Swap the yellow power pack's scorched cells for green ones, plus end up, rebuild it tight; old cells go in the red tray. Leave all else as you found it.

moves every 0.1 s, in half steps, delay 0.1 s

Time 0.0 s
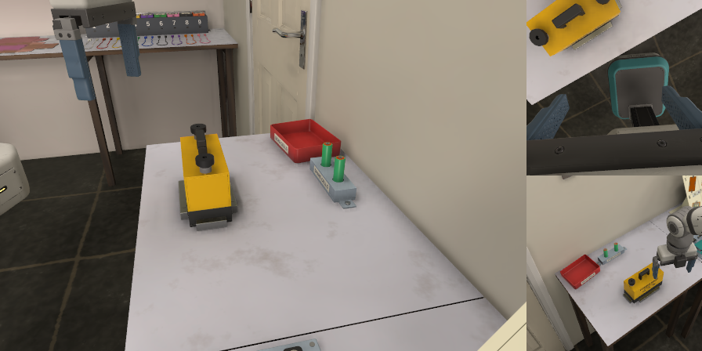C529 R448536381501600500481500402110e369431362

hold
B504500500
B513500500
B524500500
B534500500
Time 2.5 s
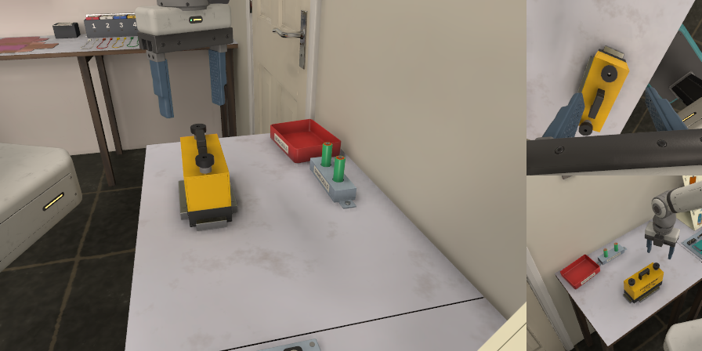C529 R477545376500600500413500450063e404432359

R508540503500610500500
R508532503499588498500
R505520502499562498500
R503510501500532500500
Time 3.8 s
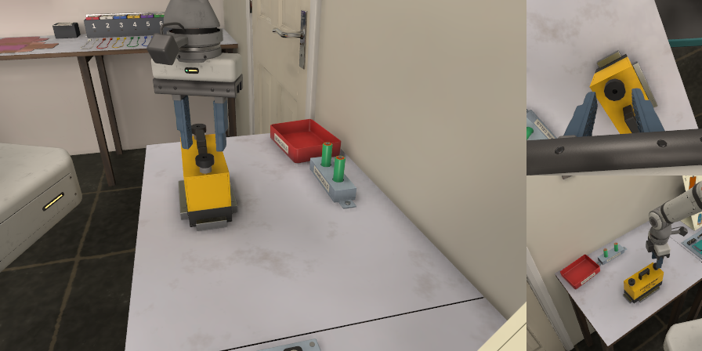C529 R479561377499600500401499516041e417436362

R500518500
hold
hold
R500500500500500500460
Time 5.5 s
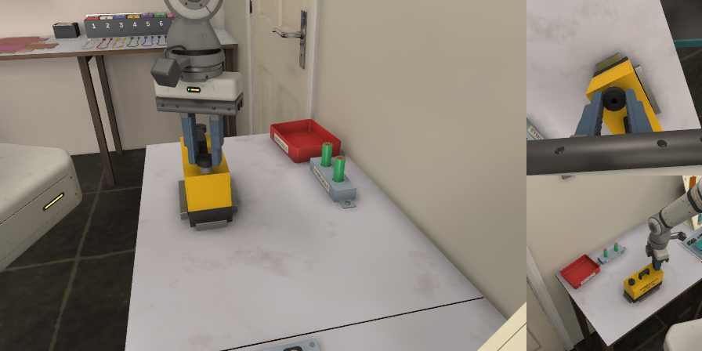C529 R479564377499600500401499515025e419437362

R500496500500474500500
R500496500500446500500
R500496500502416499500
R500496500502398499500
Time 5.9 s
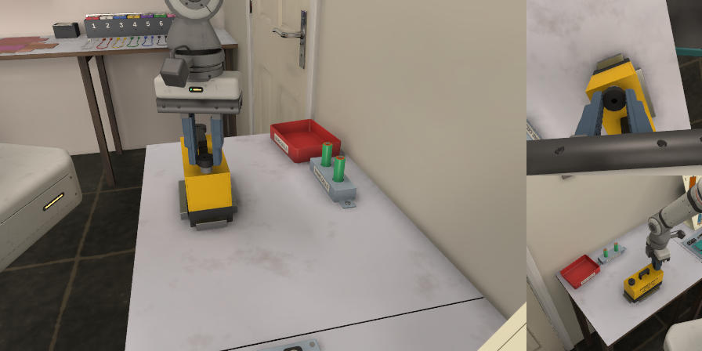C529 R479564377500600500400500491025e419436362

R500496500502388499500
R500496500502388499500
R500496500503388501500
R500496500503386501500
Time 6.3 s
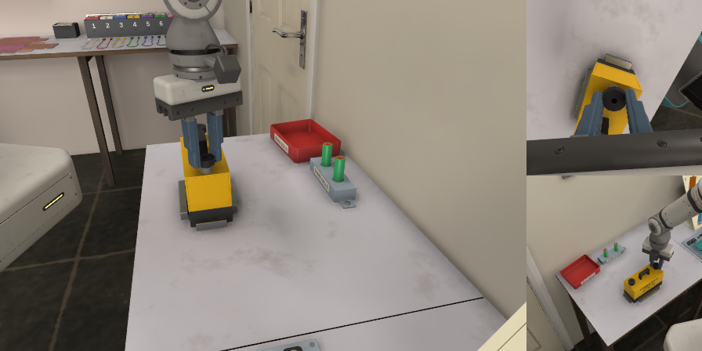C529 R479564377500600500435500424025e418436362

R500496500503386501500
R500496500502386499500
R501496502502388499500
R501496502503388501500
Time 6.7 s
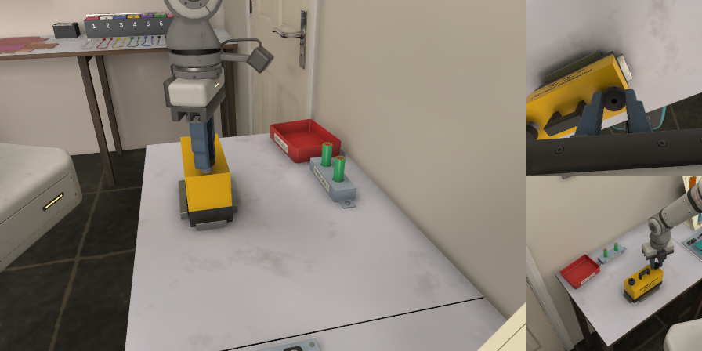C529 R479564377500600499509499400025e418436362

R501496502503386501500
R499496503503386501500
R498496501503386501500
R498496501503388501500
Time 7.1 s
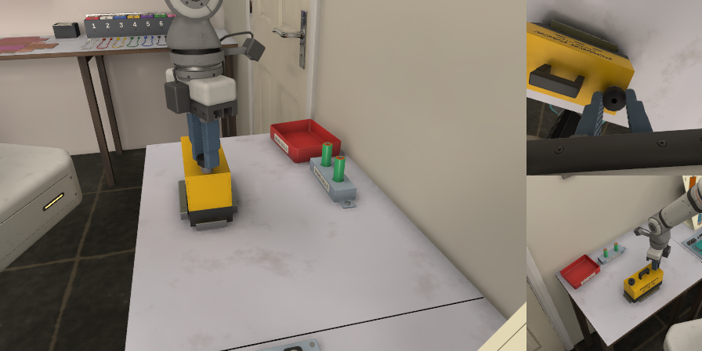C529 R479564377500600499577500436025e418436362

R498498501503388501500
R498496501503386501500
R498496501503386501500
R501496502501386502500
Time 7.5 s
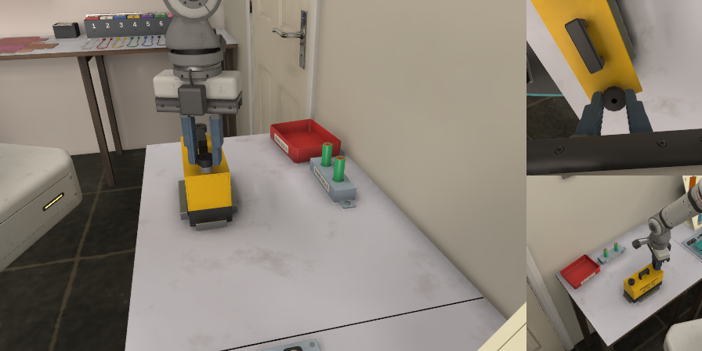C529 R479564377500600500599500511025e418436362

R500498500501388502500
R498498501501388502500
R498498501503386501500
R498496501501388502500
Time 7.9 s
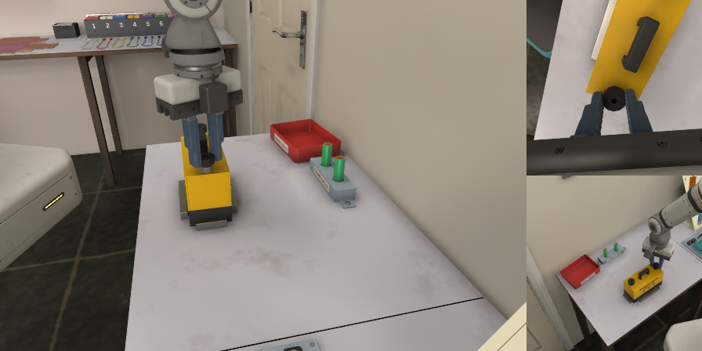C529 R479564377500600500562500578025e418436362

R500496500500404500500
R500496500500426500510
R500498500500458500508
R499498498501484502500
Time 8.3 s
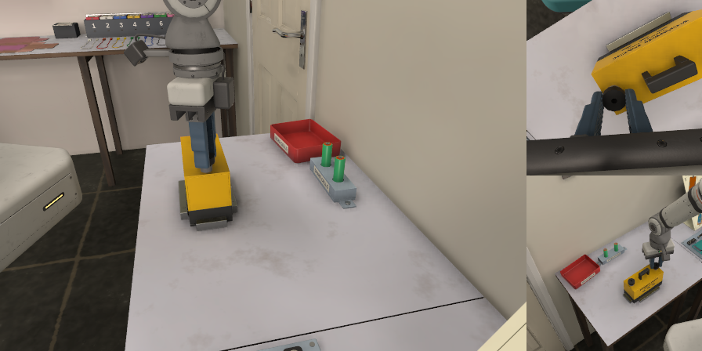C529 R479564377501600500506500600027e418436362

hold
hold
R498500501
hold
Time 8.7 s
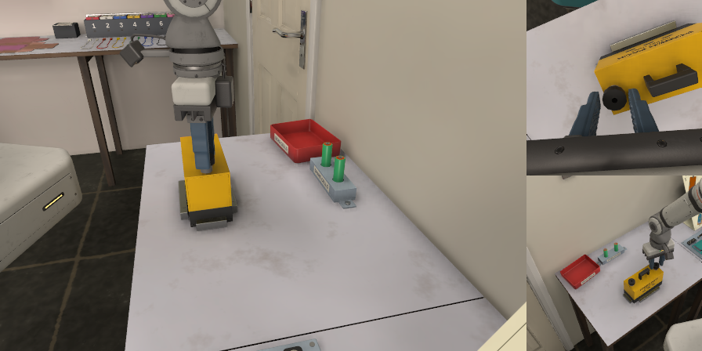C529 R479564377500600500503500600033e418436362

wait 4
R500500500
hold
hold
R500500500500526500500
R500500500498558501500
R500500500498588501500
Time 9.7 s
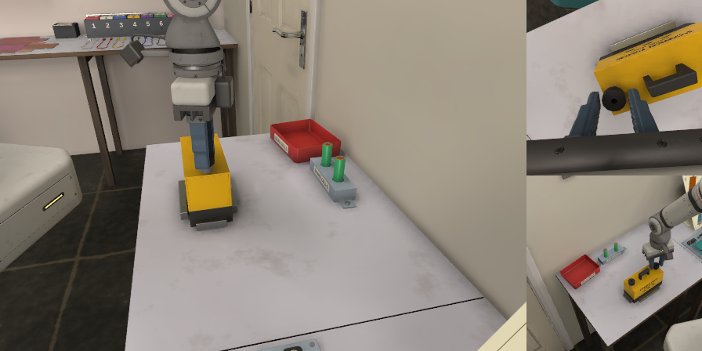C529 R479564377500600500515500599033e418436362

R500500500499606498500
R500500500499616498500
R500500500500618500500
R500500500498618501500
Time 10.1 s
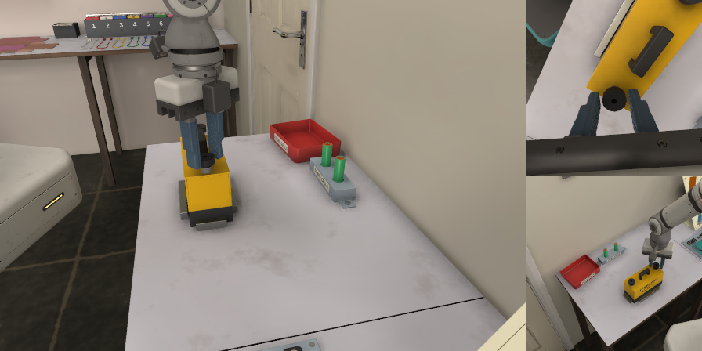C529 R479564377500600500578500563033e418436362

R500500500498618501500
R498498501500618500500
R500498500500620500500
R500500500498620501500
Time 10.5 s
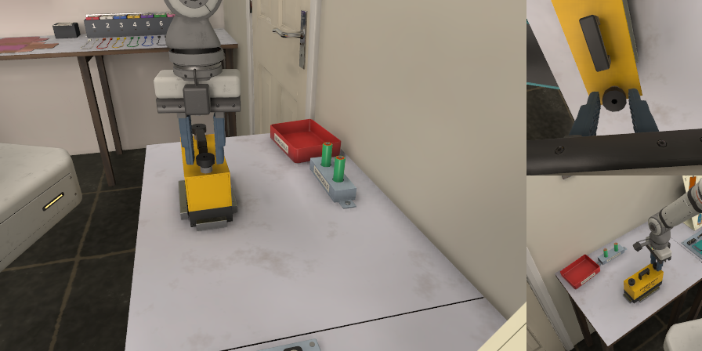C529 R478564377500600500599500485033e418436362

R500500500498618501500
R500500500499618498500
R499498498499618498500
R500500500500618500500
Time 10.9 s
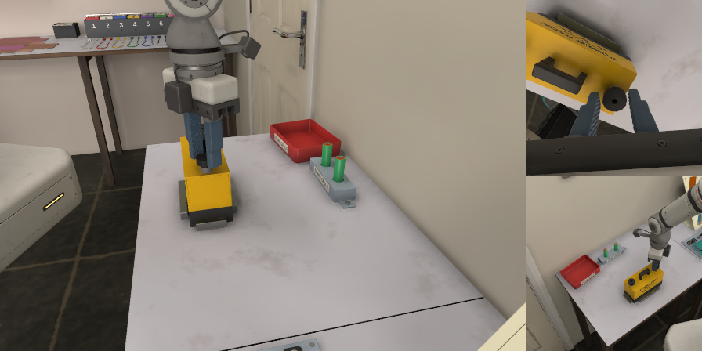C529 R479564377500600500555500417033e418436362

R500500500500618500500
R500500500498620501500
R498500501498620501500
R500500500500618500500
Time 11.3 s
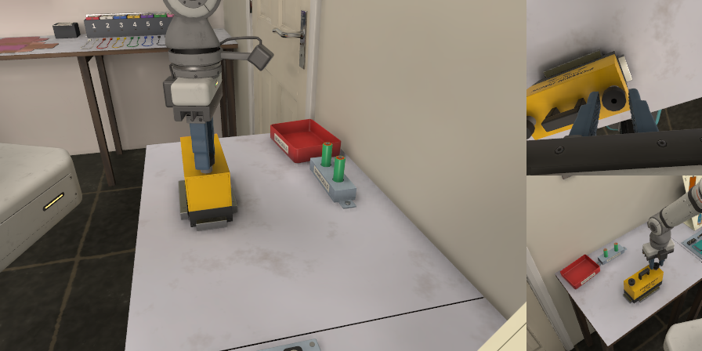C529 R479564377500600500475500403033e418436362

R500500500500618500500
R500498500499618498500
R500500500497618499500
R500500500500618500500
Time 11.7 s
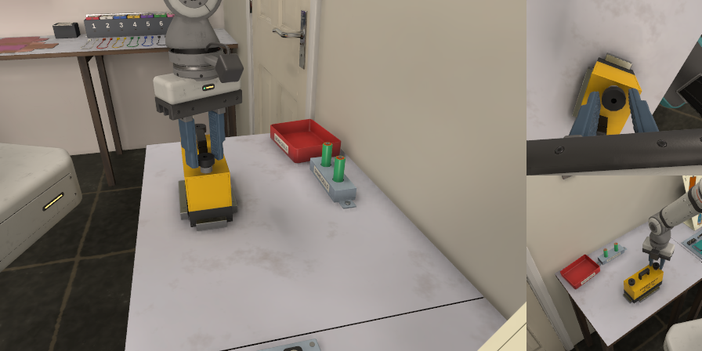C529 R479564377500600500412500453033e418436362

R500500500500620500500
R500498500500620500500
R500500500497616499500
R500500500499600498500
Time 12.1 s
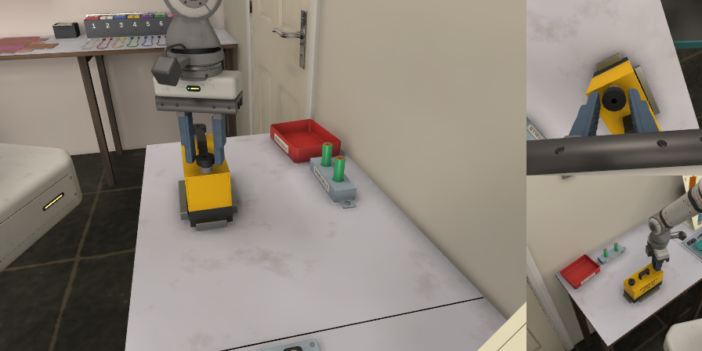C529 R479564377500600500406500534033e418436362

R500500500500578500500
R500498500500544500500
R500500500500518500500
hold
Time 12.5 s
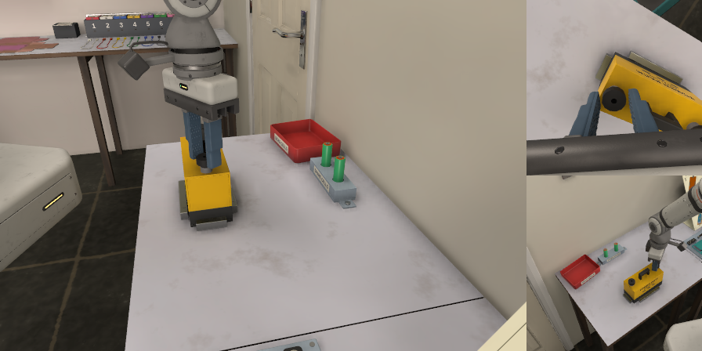C529 R479564377500600500431500572033e418436362

R498500501500500500467
hold
hold
hold
hold
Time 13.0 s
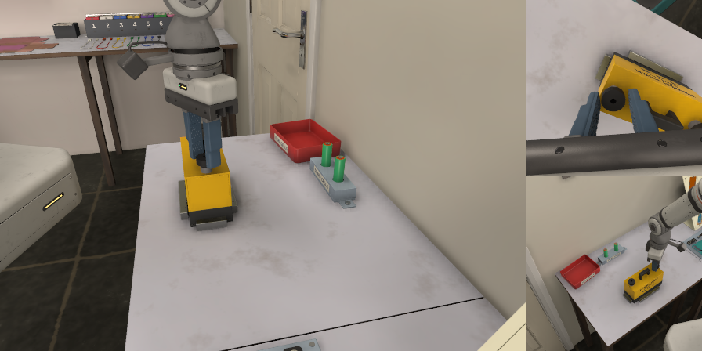C529 R478564377500600500431500573033e418436362

hold
hold
R500500500
hold
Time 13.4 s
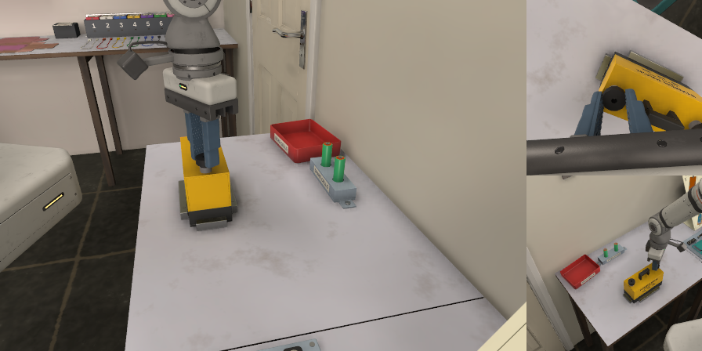C529 R479564377500600500431500573025e418436362

hold
R500500500500472500500
R500500500500440500500
R500500500500410500500
R500500500501394502500
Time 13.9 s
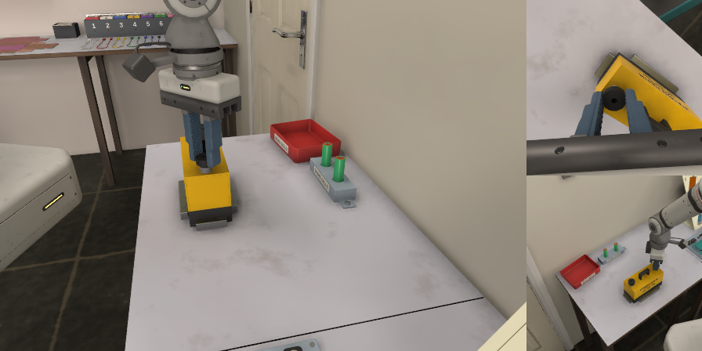C529 R478564377500600500410500544025e418436362

R500500500501384502500
R500500500501382502500
R500500500503382501500
R500500500503382501500
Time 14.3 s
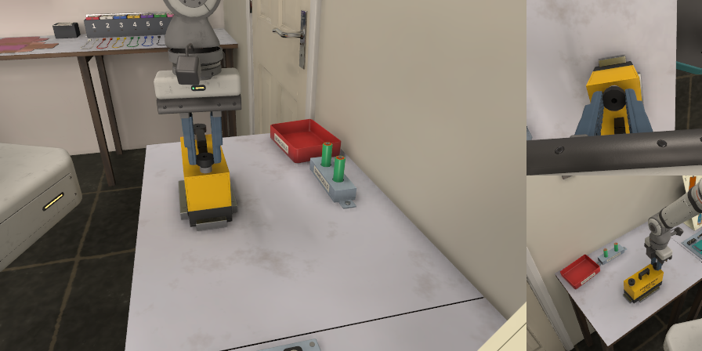C529 R478564377500600500407500464025e418436362

R500500500501382502500
R500498500501382502500
R500498500501380502500
R500500500501380502500
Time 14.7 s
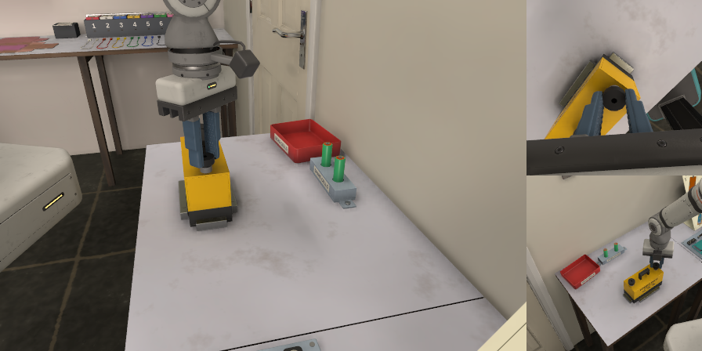C529 R478564377500600500464500407025e418436362

R500500500501382502500
R500500500501382502500
R500500500501382502500
R500500500501380502500
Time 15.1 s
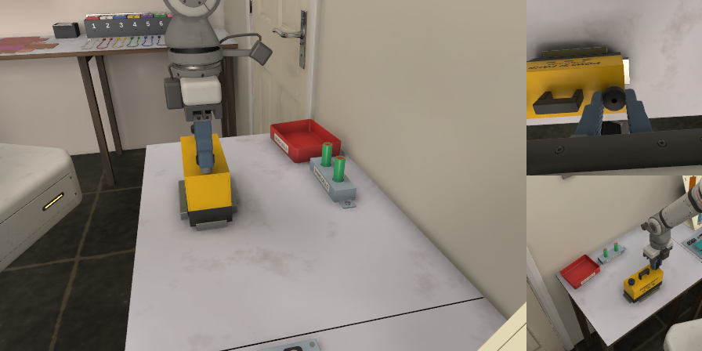C529 R479564377500600500544500410025e418436362

R500500500501380502500
R500500500501382502500
R500500500501382502500
R500500500501382502500
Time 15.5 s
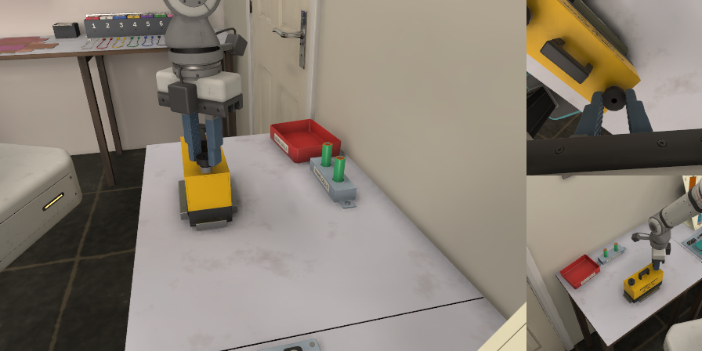C529 R479564377500600500596500473025e418436362

R498498501501382502500
R498498501501382502500
R498498501501380502500
R500498500501380502500
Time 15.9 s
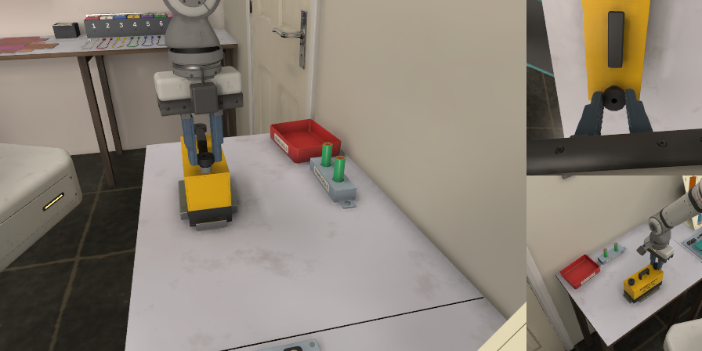C529 R479564377500600500585500553025e418436362

R500498500501382502500
R500500500500384500500
R500500500500400500500
R500500500500422500510
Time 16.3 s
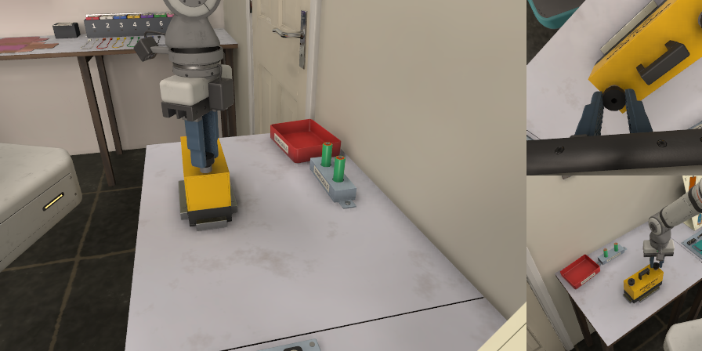C529 R478564377500600500523500597025e418436362

R500498500500454500508
hold
hold
R500500500498500501500
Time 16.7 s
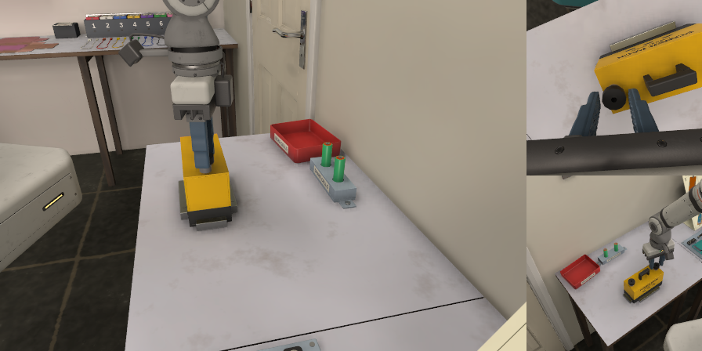C529 R478563377500600500503500600033e418436362

hold
hold
hold
R500500500500528500500
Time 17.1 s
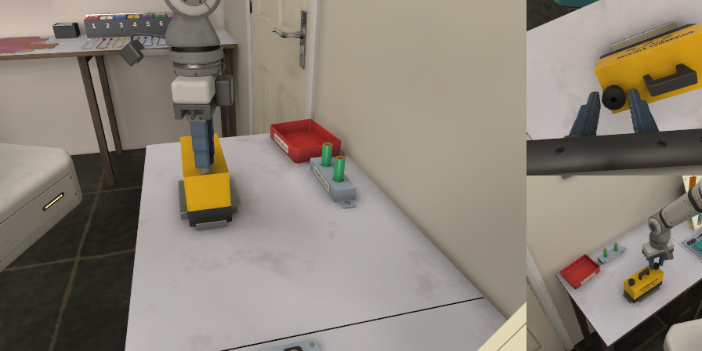C529 R479564377500600500502500600033e418436362

R500500500500558500500
R500500500500588500500
R500500500500606500500
R500500500500616500500
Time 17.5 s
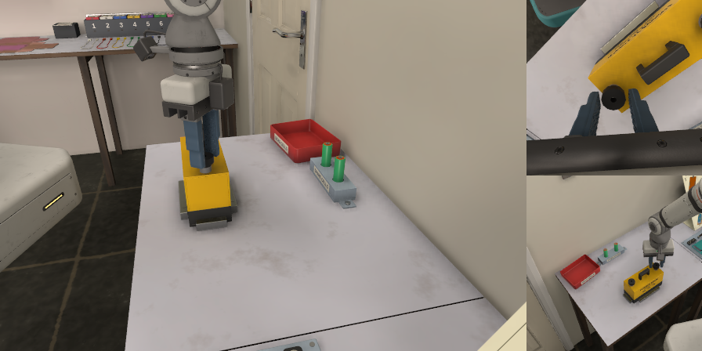C529 R479564377500600500554500584033e418436362

R500500500500620500500
R500500500498620501500
R500500500498618501500
R500500500497618499500
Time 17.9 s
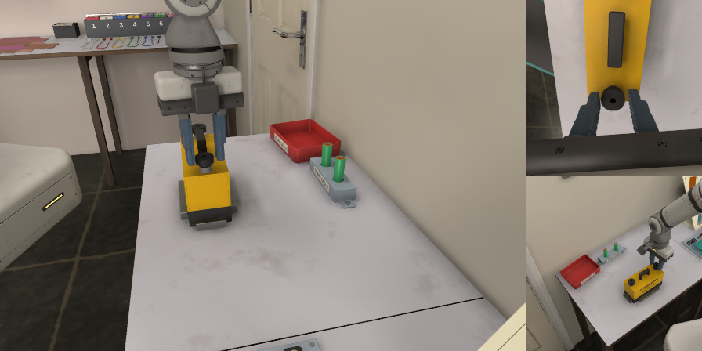C529 R479564377500600500599500516033e418436362

R497500499499618498500
R498498501500618500500
R500498500500618500500
R502500499498620501500
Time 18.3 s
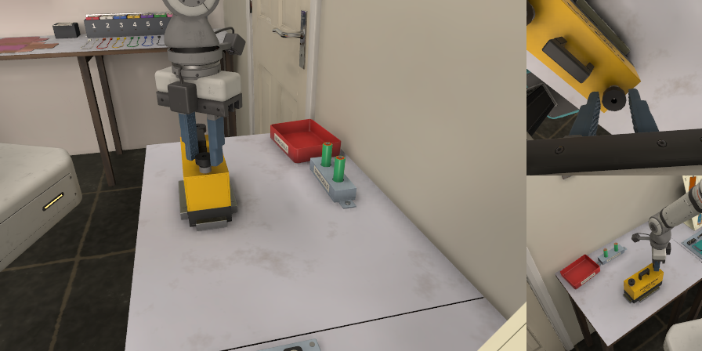C529 R479564377500600500578500438033e418436362

R500500500498618501500
R500500500500618500500
R500500500499618498500
R500500500500620500500
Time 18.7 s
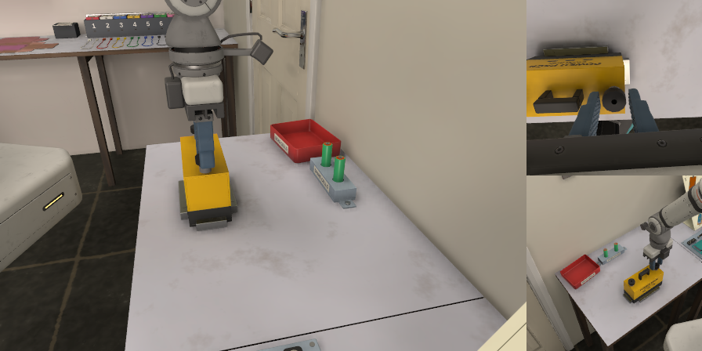C529 R479564377500600500507500400033e418436362

R498500501500618500500
R500500500500618500500
R500500500498618501500
R500498500498620501500
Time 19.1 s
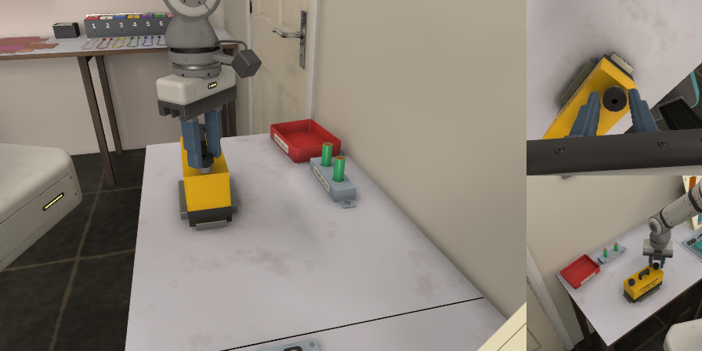C529 R479564377500600500431500428033e418436362

R500500500499618498500
R500500500499618498500
R500500500500618500500
R500500500500620500500
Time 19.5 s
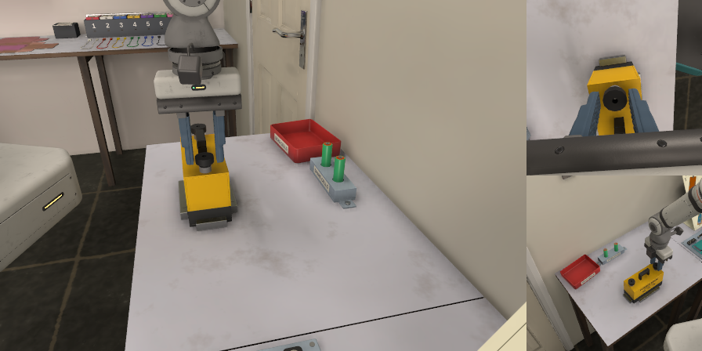C529 R479564377500600500400500503033e418436362

R500500500500616500500
R498498501498600501500
R500498500498578501500
R500500500500546500500
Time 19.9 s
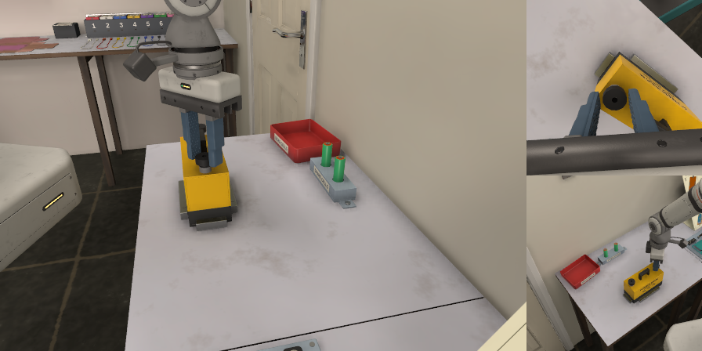C529 R479564377499600500426500567033e418436362

hold
hold
R500500500499498498467
hold
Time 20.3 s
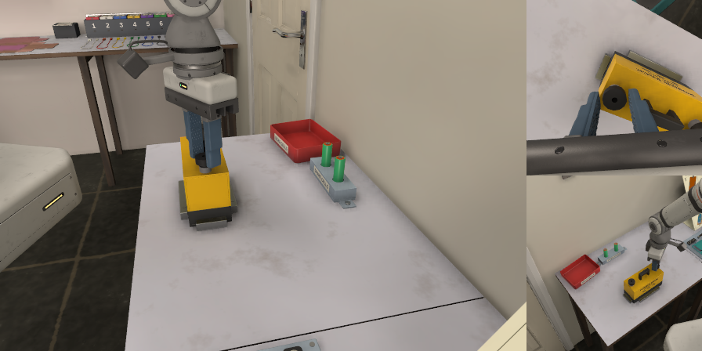C529 R479564377500600500431500572033e418436362

R500500500500500500500
hold
hold
hold
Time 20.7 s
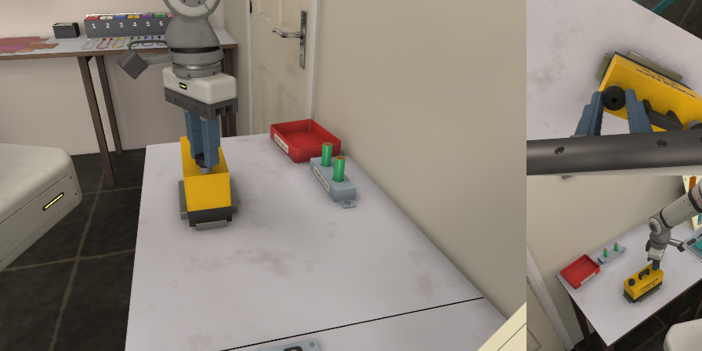C529 R478564377500600500431500573025e418436362

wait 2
R500500500500472500500
R500500500500442500500
R500500500500412500500
R502498499500394500500
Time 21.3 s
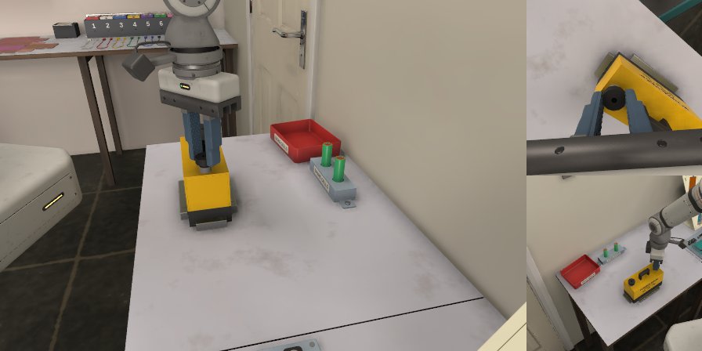C529 R478564377500600500410500544025e418436362

R502498499500384500500
R502498499500382500500
R500498500501380502500
R500498500501380502500
